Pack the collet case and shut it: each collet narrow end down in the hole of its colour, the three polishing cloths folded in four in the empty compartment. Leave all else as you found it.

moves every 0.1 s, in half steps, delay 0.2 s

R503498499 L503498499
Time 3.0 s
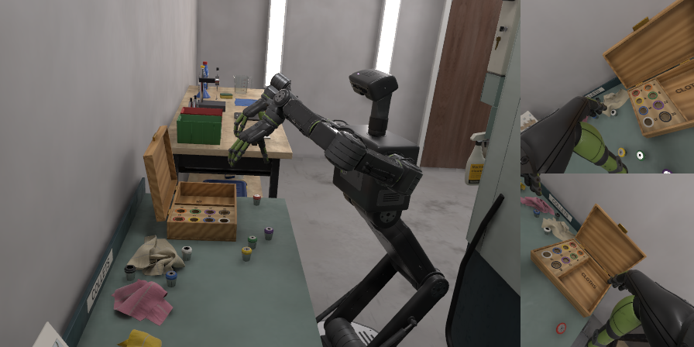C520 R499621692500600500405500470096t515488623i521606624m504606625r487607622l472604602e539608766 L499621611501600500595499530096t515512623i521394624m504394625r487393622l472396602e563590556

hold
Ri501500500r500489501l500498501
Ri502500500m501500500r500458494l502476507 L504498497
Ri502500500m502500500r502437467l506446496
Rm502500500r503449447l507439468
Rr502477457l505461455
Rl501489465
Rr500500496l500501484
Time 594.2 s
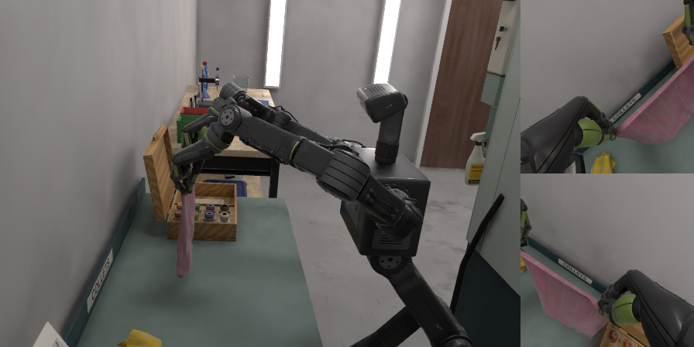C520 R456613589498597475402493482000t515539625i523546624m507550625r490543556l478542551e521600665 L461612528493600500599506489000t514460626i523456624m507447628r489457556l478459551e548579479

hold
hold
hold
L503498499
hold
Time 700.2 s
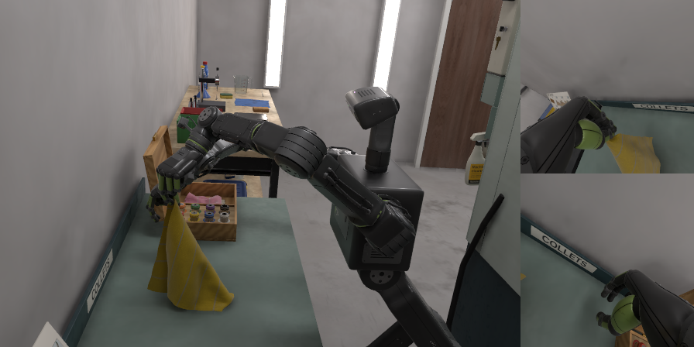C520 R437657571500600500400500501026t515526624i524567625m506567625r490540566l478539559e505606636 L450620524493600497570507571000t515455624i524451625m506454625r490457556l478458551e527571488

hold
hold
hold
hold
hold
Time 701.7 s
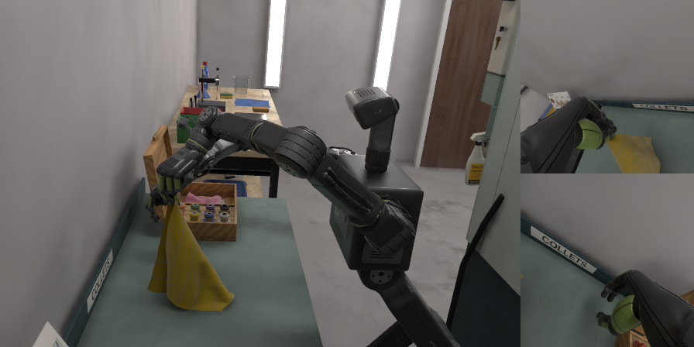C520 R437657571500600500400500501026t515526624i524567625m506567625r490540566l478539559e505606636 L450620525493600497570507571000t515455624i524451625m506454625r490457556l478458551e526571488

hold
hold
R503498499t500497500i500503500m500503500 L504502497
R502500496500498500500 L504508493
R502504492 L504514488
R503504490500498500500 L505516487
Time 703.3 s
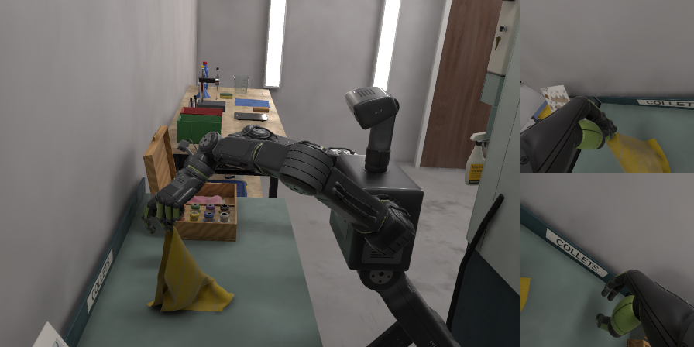C520 R437662561500600500400500495032t515523624i524570625m506570625r490540566l478539559e502608629 L452633511490599501570507571000t515455624i524451625m506454625r490457556l478458551e529576473

R502512462499496502500 L509526455503502504500
R502514462499496502500 L509524455503502504500
R503514465 L509520459504502502500e518514467
R502512467500496500500 L507520463504502502500
R503512470 L507516465503502504500e515524465
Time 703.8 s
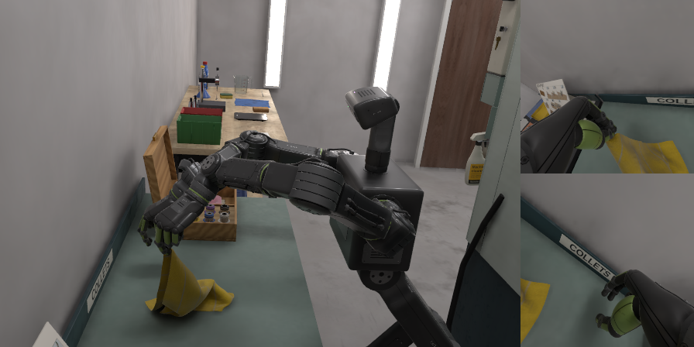C520 R437667549500600500400500491032t515523624i524570625m506570625r490540566l478539559e500611618 L454641496486599504571507571000t515455624i524451625m506454625r490457556l478458551e535581459

R502512471 L508516468503502504500e511534463
R503510474500498500500 L506514472e510530469
R502508476 L504512475501502503500
R502508480499498502500 L504508480503502504500
R501506485499498502500 L507508483
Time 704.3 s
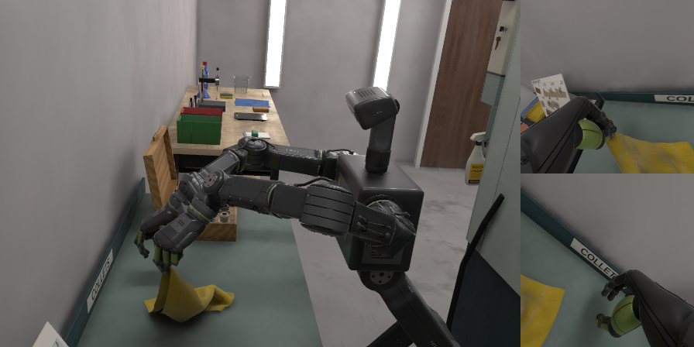C520 R437671541500600501401500489032t515523624i524570625m506570625r490540566l478539559e500614610 L455647487484599507572507569000t515455624i524451625m506454625r490457556l478458551e539588450

R502502492 L505504491
hold
hold
hold
L504498502
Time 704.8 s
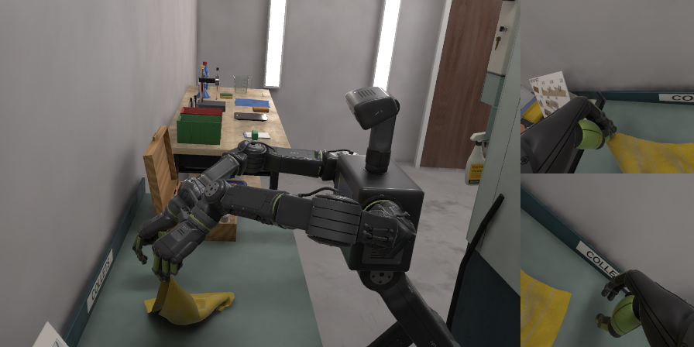C520 R437672537500600501401500488032t515523624i524570625m506570625r490540566l478539559e500615608 L455648483483598508572507569000t515455624i524451625m506454625r490457556l478458551e540589448

hold
R503496504
hold
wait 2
R501504494500498500500
R502512483
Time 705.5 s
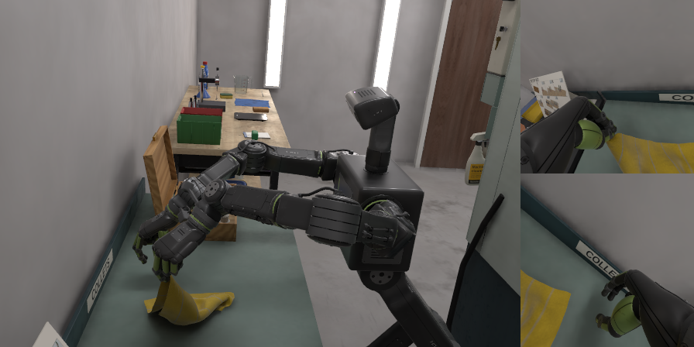C520 R437672538500600500401500488032t515523624i524570625m506570625r490540566l478539559e500615608 L455648483483598508572507569000t515455624i524451625m506454625r490457556l478458551e540589447

R503518474499498502500
R502518471499496502500
R502522467499496502500e504526463
R500524462499496502500e506538460
R501526460499496502500e508546452
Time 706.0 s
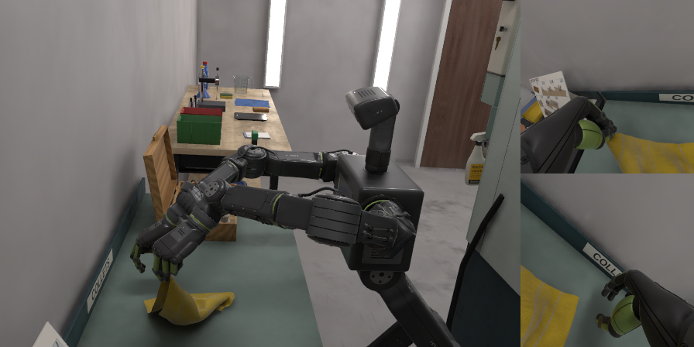C520 R436677530499600500401499485032t515523624i524570625m506570625r490540566l478539559e501619601 L455648483483598508572507569000t515455624i524451625m506454625r490457556l478458551e540590447

R500526462499496502500e511540451
R501532464499496502500e515538456
R500530470498496504500e514526462
R502532483
R501530494
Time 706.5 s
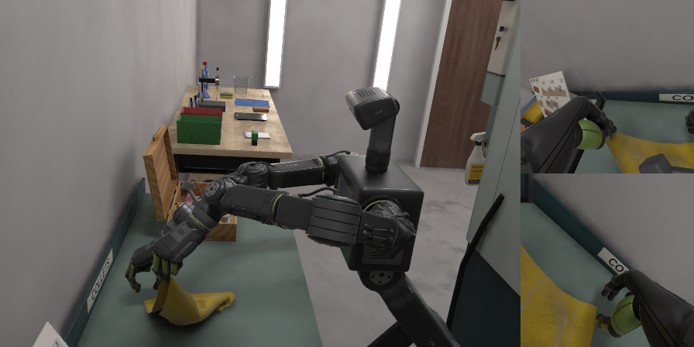C520 R436686519498600499402498481032t515523624i524570625m506570625r490540566l478539559e503629590 L455648483483598508572507569000t515455624i524451625m506454625r490457556l478458551e540589448

R503526499500500500500
R503520504
R501512503
R502508501
hold
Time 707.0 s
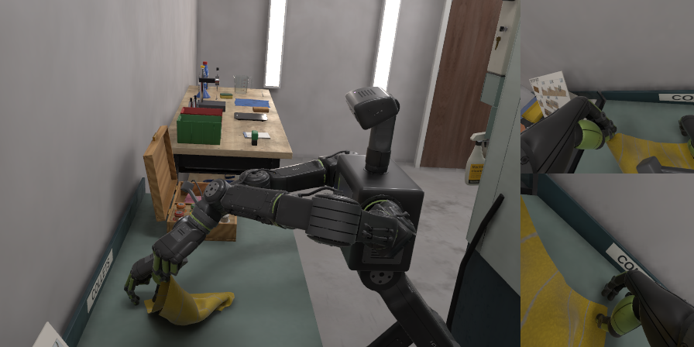C520 R436693518498600500402498481032t515523624i524570625m506570625r490540566l478539559e505632587 L455648483483598508572507569000t515455624i524451625m506454625r490457556l478458551e540589448

hold
hold
R505502503t500504501i500495500m500495500
R507502504
R507502504t501504500i500495500m500495500
R506504506t501505500i500495500m500495500
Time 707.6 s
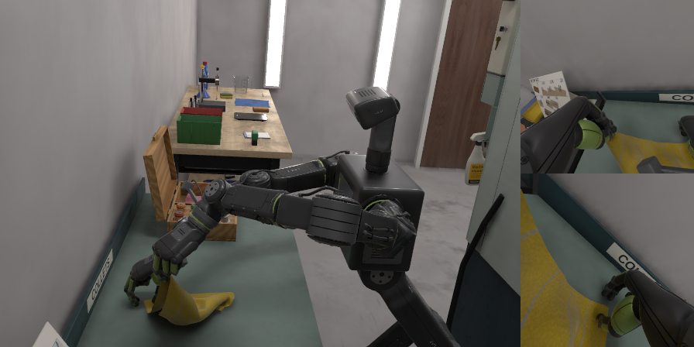C520 R436693518498600500402498481028t514525624i524568625m506568625r490540566l478539559e505632587 L455648483483598508572507569000t515455624i524451625m506454625r490457556l478458551e540589448

R506504506t501505500i500495500m500495500
R507502504i500495500m500495500
Rt500504500i500495500m500495500
R506504506t500504500i500495500m500495500
R506504506t500505500i500495500m500495500
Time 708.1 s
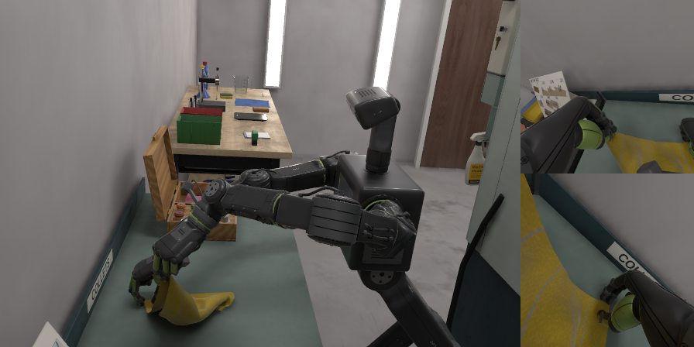C520 R437693518498600500402498481015t515531624i524561625m506561625r490540566l478539559e504632588 L455648483483598508572507569000t515455624i524451625m506454625r490457556l478458551e540589448

R506502506t500504500i500494500m500495500
Rt500504500i500494500m500494500
R503502504t500504500i500494499m500494499
R503498504t500505500i500493499m500494500
R503494504t500505500m500495500
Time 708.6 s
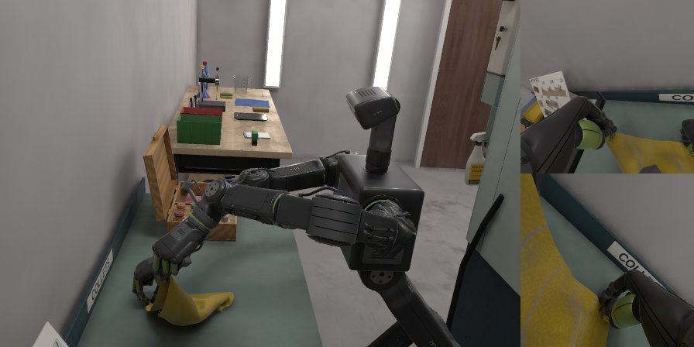C520 R438693519498600499402498481001t515537624i524553626m506553626r490540566l478539559e504632589 L455648483483598508572507569000t515455624i524451625m506454625r490457556l478458551e540589448

Rt501506500
Rt501507499
Rt500507499m500498499
R504496502t501509497i498498499m499494497
Rt502521491i496492497m498489493r500500498l501501498
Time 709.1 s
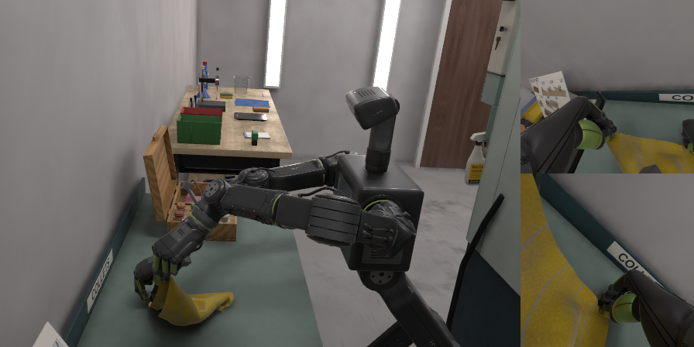C520 R438692519498600500402498481000t515540625i525548625m506549627r490540566l478539559e504632590 L455648483483598508572507569000t515455624i524451625m506454625r490457556l478458551e540589448

Rt504532484i495487494m498483490r500500497
Rt504533482i495484493m497483489r500500497l501501497
Rr500500497
Rr500500497l500500498
Rt504531484r500500497l500500498
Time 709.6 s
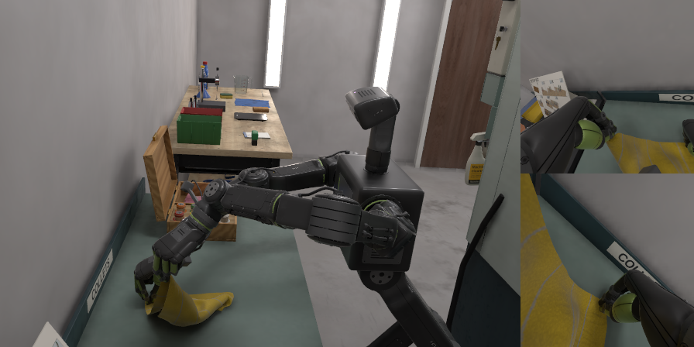C520 R438692519498600500402498481000t515544624i522549625m506547626r490540563l479540557e504632590 L455648483483598508572507569000t515455624i524451625m506454625r490457556l478458551e540589448

Rt500498500i501502500m500503499r500501498l500500498
Rr500501501l500500501
Rm500503500r500500503l500500503
Rt501509497i499496499m499497499r500501499l500501499
Rt500505498i500498499m500498499
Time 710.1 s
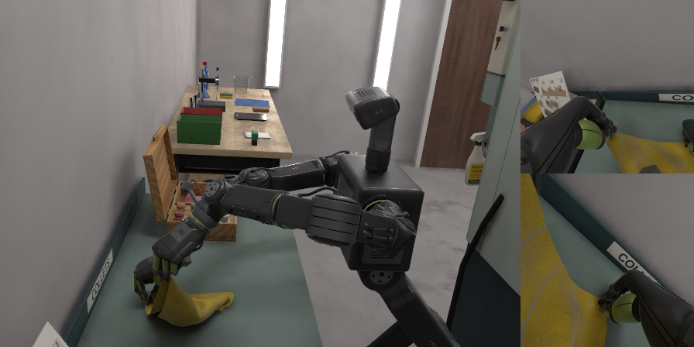C520 R438692519498600500402498481000t515542624i524550625m506550625r490541560l479540554e504632590 L455648483483598508572507569000t515455624i524451625m506454625r490457556l478458551e540589448

R503494504t500504499
R503488504t500503499m500499499r499500500l501500500
R501484503r500500501
R502484501r500500501
R504488502
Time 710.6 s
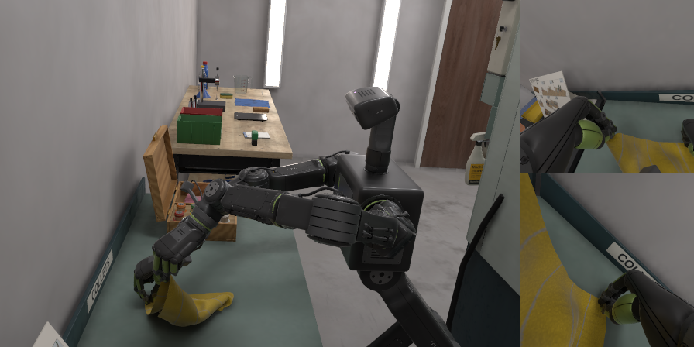C520 R438691519498600500402498481000t515543624i524551625m506551625r490541560l479541554e504631590 L455648483483598508572507569000t515455624i524451625m506454625r490457556l478458551e540589448

hold
hold
R505496503500498500500
R510496503501496498500t500500499i499500500m500501500r500500501l501499501
R514496503501494498500t500491500i500508501m500510501r500499503l501499502
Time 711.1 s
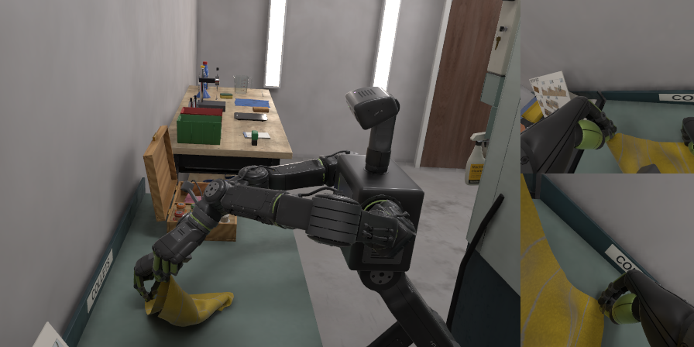C520 R438689519498600500402498481000t515543624i524551625m506551625r490541560l479541554e503630590 L455648483483598508572507569000t515455624i524451625m506454625r490457556l478458551e540589448

R515498501501494498500t500483501i499510500m500511500r500499505l501498503
R515498501500494496500t500483501i500514501m500516500l500498503
R514500503500492496500i500512500l500500502
R510500503t500496500i500507500m501506500r500500501l500500501
R507502504l500500501
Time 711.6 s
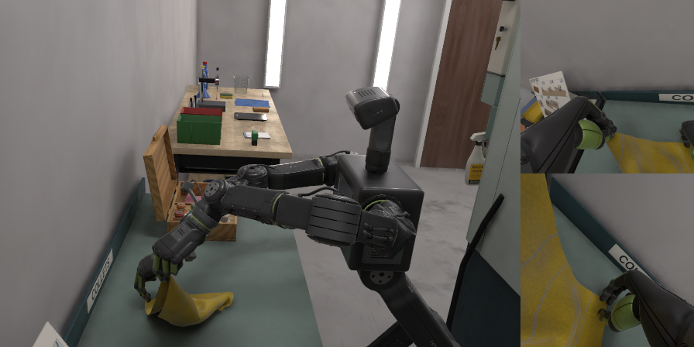C520 R441689518500600500403500476017t515529625i524561626m506562625r490540565l479539558e503630592 L455648483483598508572507569000t515455624i524451625m506454625r490457556l478458551e540589448

R506504501l500500501
R504504502
R504504502
R503506504
R501506503
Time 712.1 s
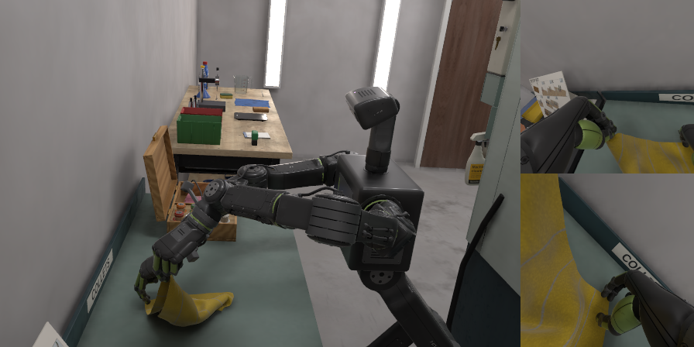C520 R443691519501600500404501474028t515525624i524568626m506568625r490540566l479539559e503630593 L455648483483598508572507569000t515455624i524451625m506454625r490457556l478458551e540589448

R501506503
R502504501
R502504501
Ri500501500
hold
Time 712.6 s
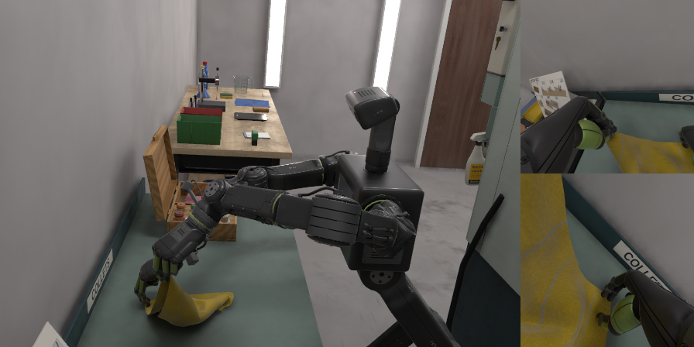C520 R442693519501600500404501474028t515525625i524567625m506568625r490540566l479539559e503631593 L455648483483598508572507569000t515455624i524451625m506454625r490457556l478458551e540589448

R503502504
hold
Rt500506500i500496500m500495500
hold
R503504504499500502500i500495500m500495500e502516501
R505504503t500505500i500495500m500495500e503520504
Rt500505500i500495500m500495500e504518502
R504504505i500495500m500495500
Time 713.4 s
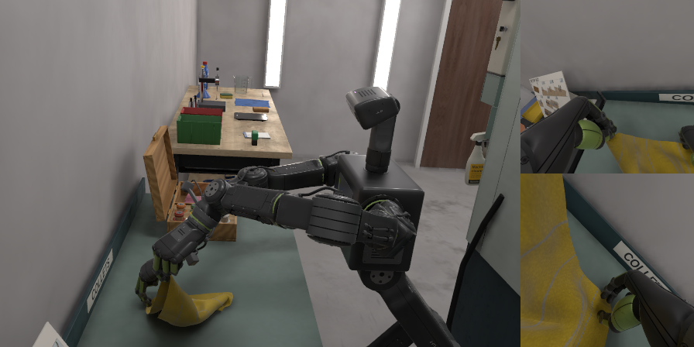C520 R442693519500600500404500474018t515530624i524563625m506563625r490540566l479539559e503633594 L455648483483598508572507569000t515455624i524451625m506454625r490457556l478458551e540589448

R504504505t500505500i500495500m500495500
R504504505t500505500i500495500m500495500
R504504505t500505500i500495500m500495500
R504504505t500505500i500495500m500495500
R504504505t500505500i500495500m500495500
